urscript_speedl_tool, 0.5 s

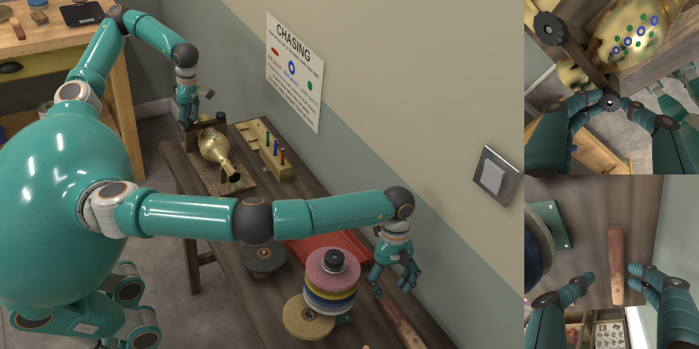R 304 993 777, 8 98 -17, 93 -1 36, 46, tips 0 -32 145, 12 31 146, -12 31 147. L -221 959 1394, -6 100 7, -25 5 -97, 21, tips 0 19 145, 12 -20 146, -12 -19 146. Base. Camera 1092, 1 64 76, 100 -1 0

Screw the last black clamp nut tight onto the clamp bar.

speedl(in_tool([0.000, 0.000, 0.000, 0.00, 0.00, 0.00]), a=5) # right
rq_move(161) # right
set_thumb([0.000, 0.000, 0.000]) # right
set_index([0.000, 0.000, 0.000]) # right
set_middle([0.000, 0.000, 0.000]) # right
speedl(in_tool([-0.002, -0.003, -0.001, 0.18, 0.08, 2.01]), a=5) # left
rq_move(241) # left
set_thumb([0.000, 0.000, 0.000]) # left
set_index([0.000, 0.000, 0.000]) # left
set_middle([0.000, 0.000, 0.000]) # left
set_base([0.000, 0.000, 0.000])
